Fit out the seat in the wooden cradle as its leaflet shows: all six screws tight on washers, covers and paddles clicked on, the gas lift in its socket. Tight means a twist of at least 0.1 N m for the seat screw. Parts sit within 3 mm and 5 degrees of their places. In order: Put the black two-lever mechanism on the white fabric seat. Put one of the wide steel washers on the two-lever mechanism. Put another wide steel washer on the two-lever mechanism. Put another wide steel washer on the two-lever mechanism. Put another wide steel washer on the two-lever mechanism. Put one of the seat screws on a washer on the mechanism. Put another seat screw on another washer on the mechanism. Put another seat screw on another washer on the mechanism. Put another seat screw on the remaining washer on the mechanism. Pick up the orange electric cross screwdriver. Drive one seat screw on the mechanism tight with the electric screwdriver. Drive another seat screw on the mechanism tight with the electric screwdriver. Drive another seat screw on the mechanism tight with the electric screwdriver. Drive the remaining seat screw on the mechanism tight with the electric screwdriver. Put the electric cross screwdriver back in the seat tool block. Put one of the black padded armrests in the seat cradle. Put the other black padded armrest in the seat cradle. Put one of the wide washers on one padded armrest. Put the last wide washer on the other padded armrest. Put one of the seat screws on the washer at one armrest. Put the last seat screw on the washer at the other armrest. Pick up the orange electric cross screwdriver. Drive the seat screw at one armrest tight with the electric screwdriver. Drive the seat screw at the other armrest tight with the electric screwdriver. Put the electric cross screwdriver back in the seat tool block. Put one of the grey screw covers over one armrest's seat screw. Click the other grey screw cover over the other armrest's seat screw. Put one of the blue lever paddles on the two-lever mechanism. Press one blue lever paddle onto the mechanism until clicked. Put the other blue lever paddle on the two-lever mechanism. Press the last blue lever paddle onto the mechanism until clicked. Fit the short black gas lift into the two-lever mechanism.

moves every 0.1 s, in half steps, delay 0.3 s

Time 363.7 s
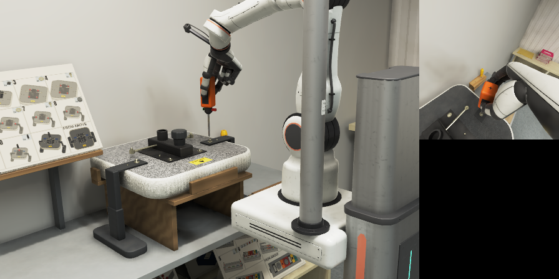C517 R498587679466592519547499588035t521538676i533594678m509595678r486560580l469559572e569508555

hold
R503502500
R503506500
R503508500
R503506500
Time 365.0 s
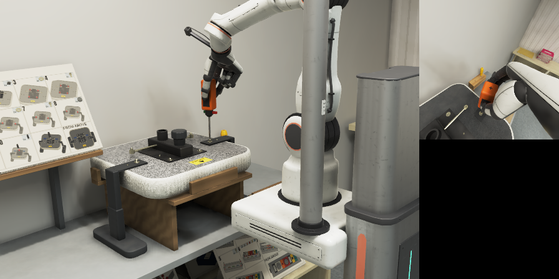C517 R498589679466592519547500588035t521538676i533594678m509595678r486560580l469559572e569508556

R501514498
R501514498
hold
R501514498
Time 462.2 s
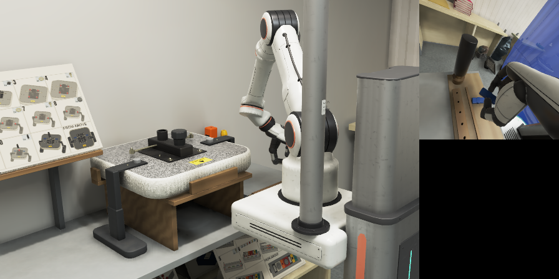C517 R572666704505599513600494502009t525544654i525585656m509564589r486561580l469559572e552532621

R438442480499462502500
R437444478499462502500
R436446476499462502500
R435446478499464502500
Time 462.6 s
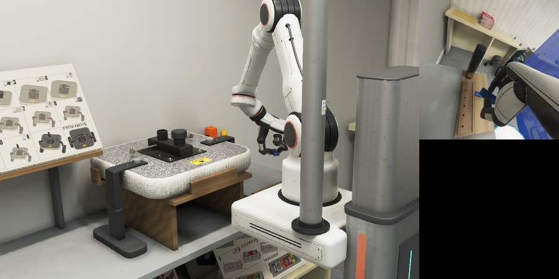C517 R558653700501599514595494531009t525544654i525585656m509564589r486561580l469559572e551522607

R435448478499464502500
R435450478499462502500
R433450477500462503500
R431452476500462503500
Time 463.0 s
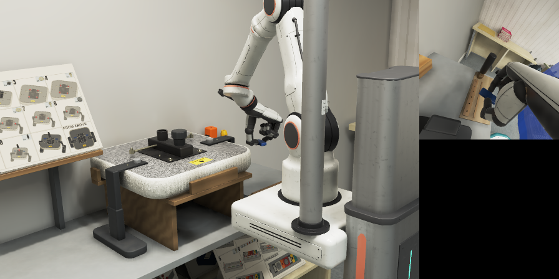C517 R542640694497599513581494559009t525544654i525585656m509564589r486561580l469559572e552513590

R431454476499462502500
R430456474499462502500
R429458476499462502500
R430460474499462502500
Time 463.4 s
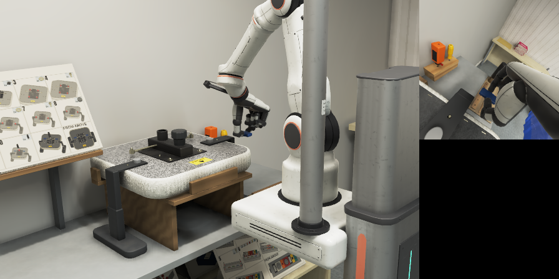C517 R527630689494599512560494580009t525544654i525585656m509564589r486561580l469559572e556510578

R428462473498462503500
R427464472498462503500
R424466473498462503500
R425470471498462503500
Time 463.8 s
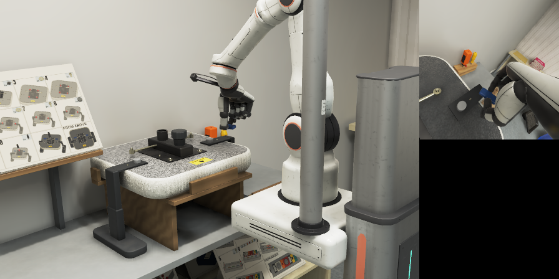C517 R513622683492599510539494592009t525544654i525585656m509564589r486561580l469559572e558509571

R425472471500462503500
R423474470500462503500
R422478469498462503500
R422480469498462503500
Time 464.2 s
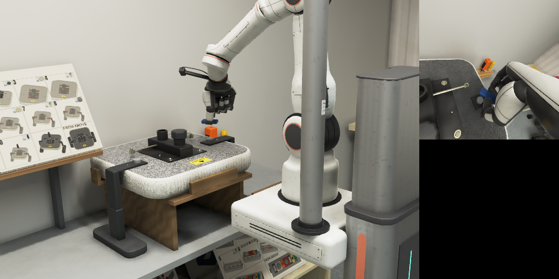C517 R494615676489599507507494600009t525544654i525585656m509564589r486561580l469559572e561508566

R422484469498462503500
R422488469498462503500
R421492466498462503500
R421496466498462503500
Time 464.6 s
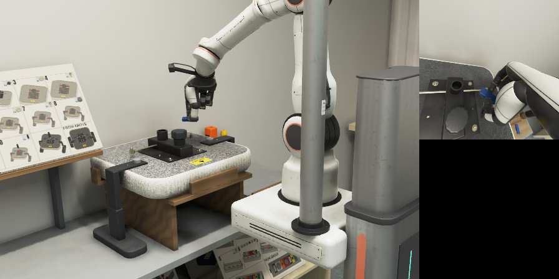C517 R477611668488599503479495598009t525544654i525585656m509564589r486561580l469559572e561508566

R422502464498462503500
R421506463499462504500
R422510461499462504500
R425516461498462503500
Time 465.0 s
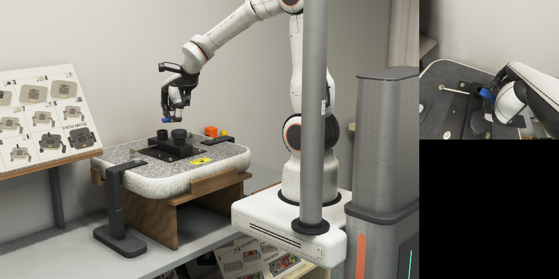C517 R462610661488599499455495589009t525544654i525585656m509564589r486561580l469559572e558509568

R426522462498464503500
R428524463498464503500
R437522468498468503500
R451516472499474504500
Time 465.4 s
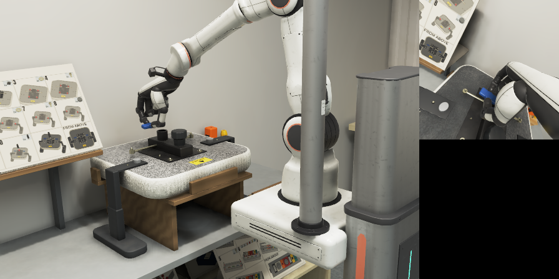C517 R443614651490599495428496570009t525544654i525585656m509564589r486561580l469559572e550510574

R468510482498484506500
R484504491497492505500
R495502497
R500500500499500502500
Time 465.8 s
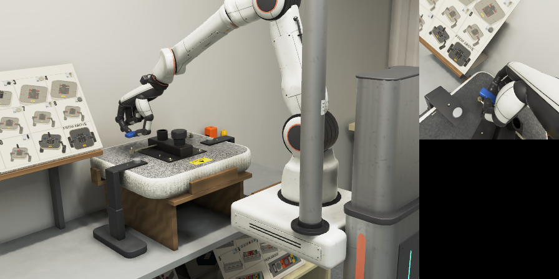C517 R433618645490599493417496555009t525544654i525585656m509564589r486561580l469559572e544512578

hold
hold
R503504500499504502500
R503512500499506502500
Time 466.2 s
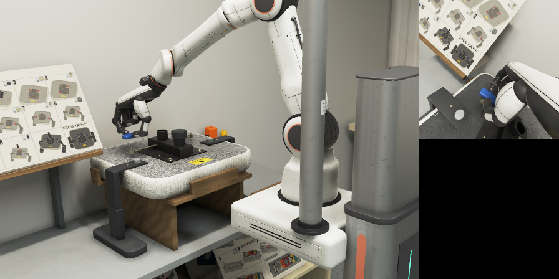C517 R431618644490599492415495553009t525544654i525585656m509564589r486561580l469559572e543513579

R503526500498512499500
R503536500498516499500
R503534500498514499500
R503524500498510499500
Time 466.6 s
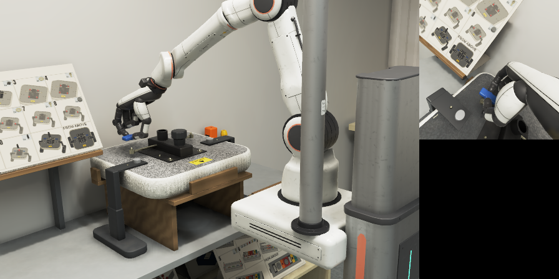C517 R431621644489599492418496557009t525544654i525585656m509564589r486561580l469559572e542513579

R503516500500506500500
R503510500
hold
R503500500501500498500
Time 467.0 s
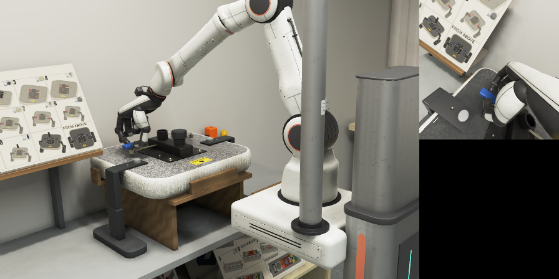C517 R431627644489599491423498564009t525544654i525585656m509564589r486561580l469559572e540514580

hold
hold
R503500500t501506498i501496499
R503504500t500502499i500498499
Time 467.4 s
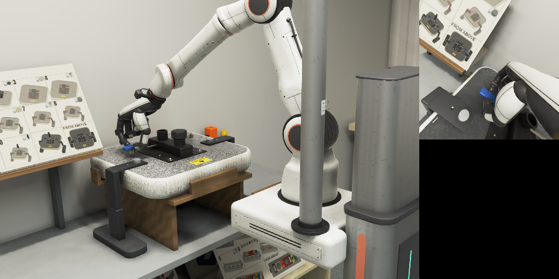C517 R431629645490599492423497564009t525544654i525585656m509564589r486561580l469559572e539514581

R503502500t500499500i500501500
Rt500498500
Rt500498500i500502500
Rt500498500i500502500
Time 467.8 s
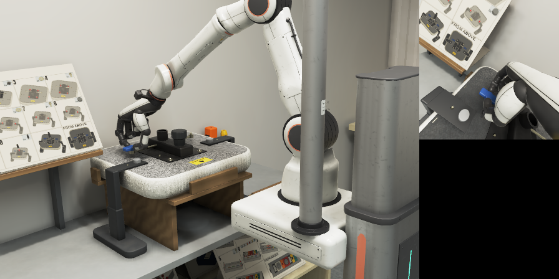C517 R431629645490599492423497564010t525543654i525586656m509564589r486561580l469559572e539514581

Rt500495500i499506499m500499503r500499502l500499502
Rt500497500i499505500m500499508r500500505
Rt500499500m500499508r500499506l501497507
Rt500501500m500500509r500499504l501499504
Rm500499508r500496506l501498507
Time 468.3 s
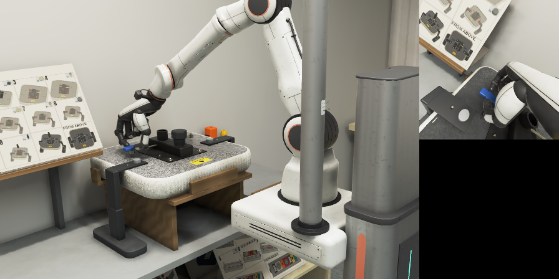C517 R431629645490599492423497564015t524540654i525590656m509564589r486561580l469559573e539514581

R504498501m500499507r500497505l501499506
Rr500498506
Rr500500503
Rr500500503l500500501
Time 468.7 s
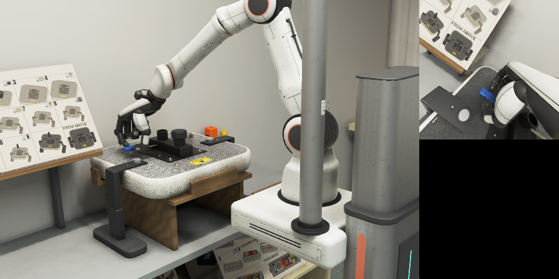C517 R431629645490599492423497564017t524539654i524593656m509562602r486558588l469556580e539514581

hold
R503488500
R503474500
R511472491
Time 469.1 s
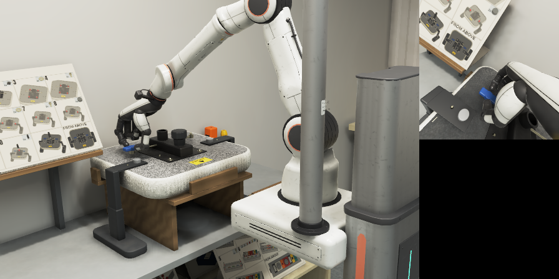C517 R432629645490599492423497564017t524539654i524593657m509562605r486557594l469556584e539514581

R527484473
R529502469
R516510484
R505516496
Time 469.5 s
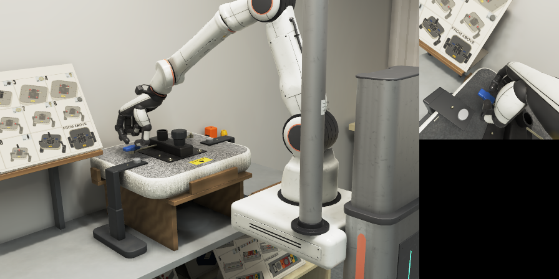C517 R433625643490599492423497564017t524539654i524593657m509562605r486557594l469556584e541513579

R500518500
R503520500i500501501
R504524498
R505526496i499503503
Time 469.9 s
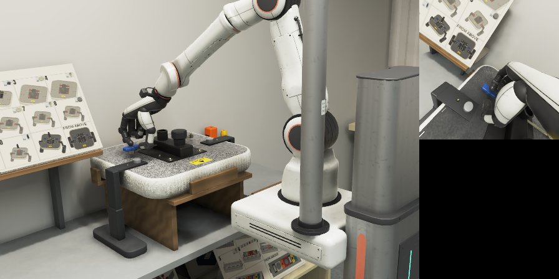C517 R436627640489599492423497564016t524539654i525592655m509562605r486557594l469556584e544512577

Ri499504505
R506512495i498505506
R506490495i498506506
R505482496i498506506
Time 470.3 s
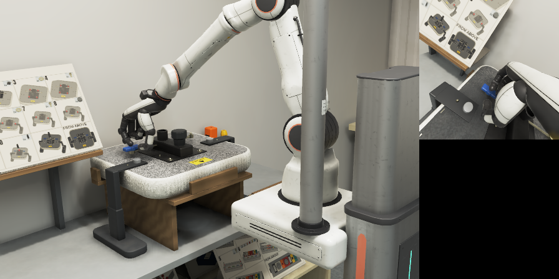C517 R435628641488599493423495564015t524539654i525590653m509562605r486557594l469556584e543512577

hold
R500494500i500499499
Ri501497497
hold
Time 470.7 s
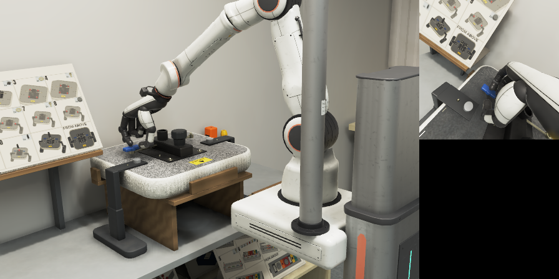C517 R436626640489599492423497564018t524539654i523597660m509562605r486557594l469556584e544512576

hold
hold
R503492500
R503480500
R507470500
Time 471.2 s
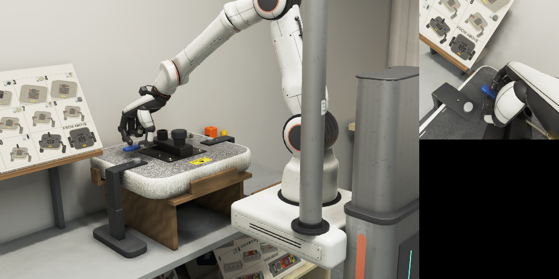C517 R436625640490599492423497564017t524539654i524594657m509562605r486557594l469556584e544512576

R513464502
R530462509
R555464519
R576466527500508500500
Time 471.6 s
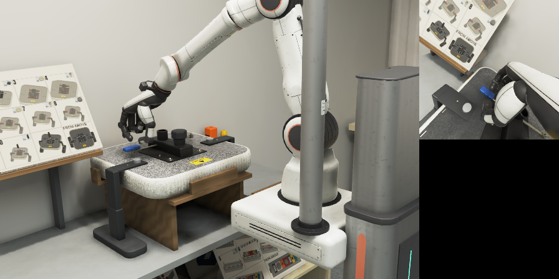C517 R437620640490599492423497564017t525539654i524594657m509562605r486557594l469556584e547511575

R590468532500522500500
R598474535501532498500
R598478538502534497500
R597482542501534496500
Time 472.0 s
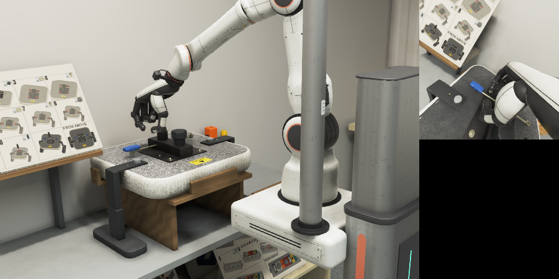C517 R452613646488599493429496570017t524539654i524594657m509562605r486557594l469556584e557509569

R601488545502536494500
R600494546502536494500
R597498547502536494500
R596506548502534494500
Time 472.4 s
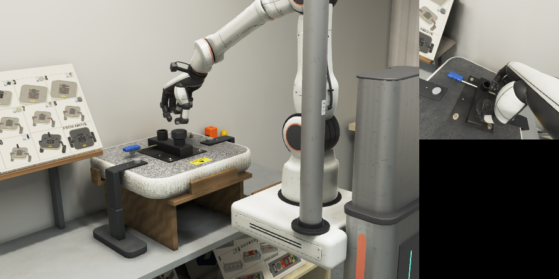C517 R470609654487599496446496584017t524539654i524594657m509562605r486557594l469556584e564508562

R596512551502534494500
R594518550502536494500
R592526551502536494500
R588534548502534494500
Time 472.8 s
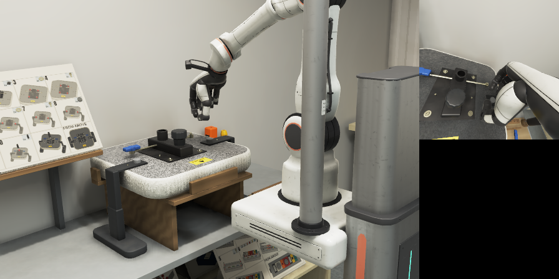C517 R493610666489599500473497596017t524539654i524594657m509562605r486557594l469556584e568508557

R588542545502536494500
R585548543503536495500
R581554541503534495500
R583560539502536494500
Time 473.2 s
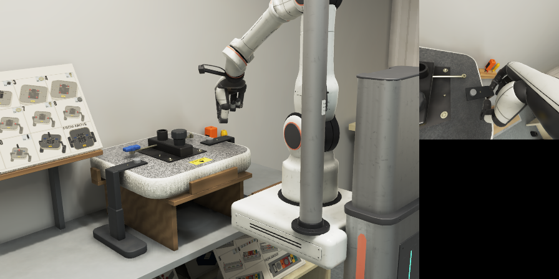C517 R513617677491600503499497600017t524539654i524594657m509562605r486557594l469556584e565508560

R579562537502536494500
R576564532502536494500
R574568531502536494500
R572570529502536494500
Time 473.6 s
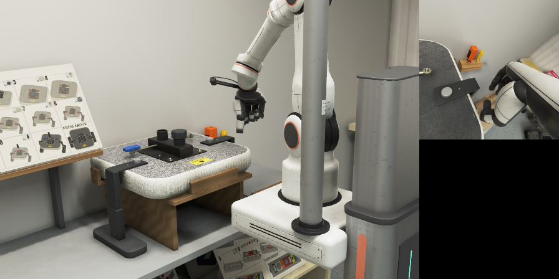C517 R528628685494600504522497597017t524539654i524594657m509562605r486557594l469556584e562508568

R573574528501536496500
R572576527502536497500
R569574527502536497500
R569576524501536496500
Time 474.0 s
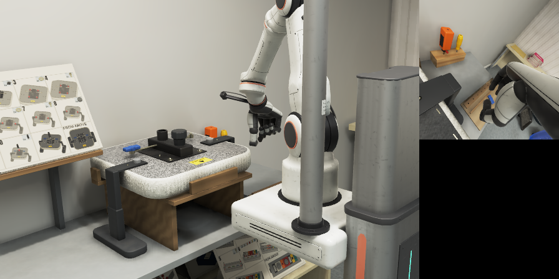C517 R547646693498600505550497587017t524539654i524594657m509562605r486557594l469556584e557512587

R569578524501534496500
R570578523501534496500
R570578523501536496500
R565572522501534496500
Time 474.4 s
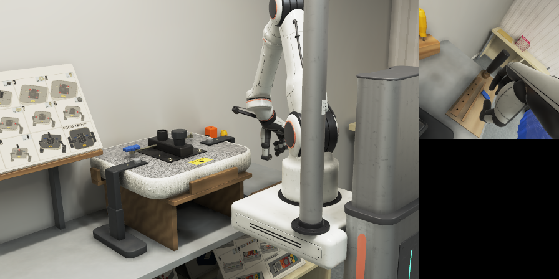C517 R560660698500600504568497573017t524539654i524594657m509562605r486557594l469556584e556517600

R558564519501530496500
R544550514501522496500
R530536509501516496500
R515518506501510498500
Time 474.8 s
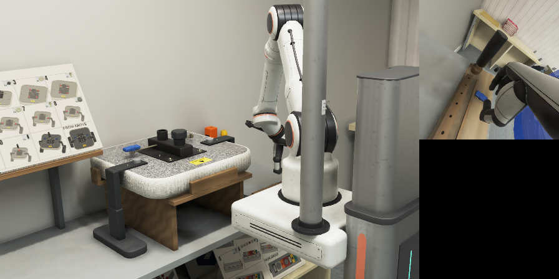C517 R576678704503600503585496552017t524539654i524594657m509562605r486557594l469556584e557531621

R506506502501504498500
hold
hold
hold
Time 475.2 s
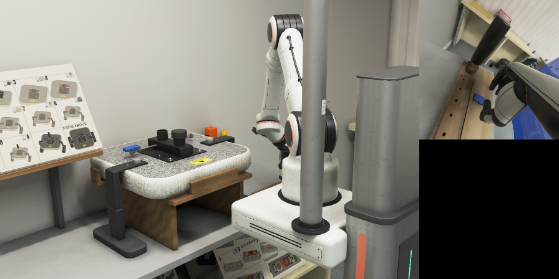C517 R580683706504600502589496545017t524539654i524594657m509562605r486557594l469556584e558536626

hold
R498500499
R497500498
hold
hold
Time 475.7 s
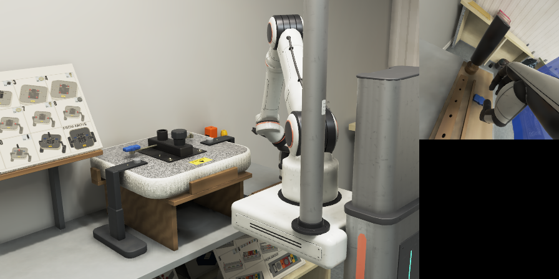C517 R581683706505600503589495545017t524539654i524594657m509562605r486557594l469556584e557536626

hold
R501506498
R501516498
R501532498
R501540498
